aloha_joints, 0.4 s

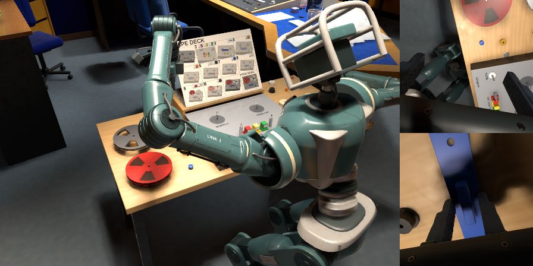R joints 98 116 -105 118 -97 85 26, 232 -523 20, 0 0 -100, -40 -92 0, 33. L joints 147 54 -108 94 -55 116 93, 369 299 374, 0 0 -100, 76 -65 0, 110. Torso joints 265. Base. Camera -332 768 838, 62 -52 -59, -65 -76 -2
[2.560, 0.940, -1.893, 1.643, -0.951, 2.019, 1.619, 1.00, 1.704, 2.022, -1.832, 2.052, -1.687, 1.478, 0.458, 0.30, 0.265, 0.000, 0.000, 0.000]

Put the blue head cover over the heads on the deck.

[2.560, 0.940, -1.893, 1.643, -0.951, 2.020, 1.619, 1.00, 1.704, 2.022, -1.832, 2.052, -1.687, 1.477, 0.458, 0.00, 0.265, 0.000, 0.000, 0.000]
